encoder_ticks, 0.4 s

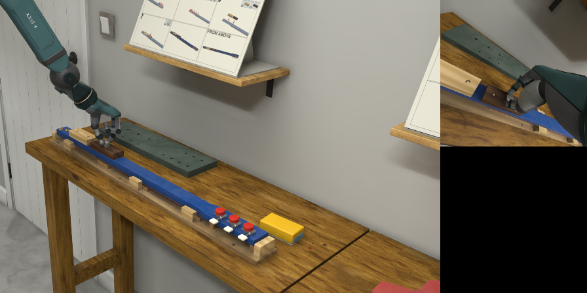R joints -79 31 120 -8 3, 143 517 960, -3 0 -100, 23 97 -1, 3, tips 10 34 124, 20 59 125, 7 45 69. Torso joints 709. Base. Camera 1329 -258 1547, -63 67 -39, 71 70 5
1149,2406,3415,1954,2079,3,10,34,124,20,59,125,7,45,69,709,0,0,2048

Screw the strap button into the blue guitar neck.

1150,2406,3415,1954,2079,0,17,32,124,16,62,125,7,45,69,709,0,0,2048
